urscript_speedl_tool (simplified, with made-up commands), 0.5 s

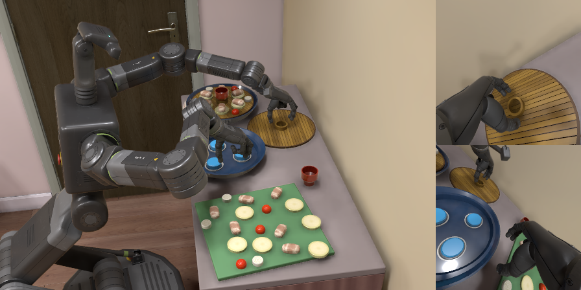R -1 949 1270, 0 100 0, 95 0 33, 64, tips 15 7 125, 24 86 126, 7 86 125, -10 40 66, -21 39 59. L 184 1014 1580, 0 100 0, -97 0 -26, 62, tips 15 -8 124, 24 -85 125, 6 -85 125, -10 -40 66, -21 -39 60. Base. Camera 1063, -3 58 81, 100 5 0

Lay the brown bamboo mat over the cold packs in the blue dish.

right: speedl(in_tool([-0.221, -0.015, 0.023, 0.00, 0.00, 0.03]), a=5)
right: rq_move(84)
right: set_thumb([0.000, 0.000, 0.000])
right: set_index([0.000, 0.000, 0.000])
right: set_middle([0.000, 0.000, 0.000])
right: set_ring([0.000, 0.000, 0.000])
right: set_little([0.000, 0.000, 0.000])
left: speedl(in_tool([0.001, 0.000, 0.000, 0.00, 0.00, 0.00]), a=5)
left: rq_move(89)
left: set_thumb([0.000, 0.000, 0.000])
left: set_index([0.000, 0.000, 0.000])
left: set_middle([0.000, 0.000, 0.000])
left: set_ring([0.000, 0.000, 0.000])
left: set_little([0.000, 0.000, 0.000])
set_base([0.000, 0.000, 0.000])
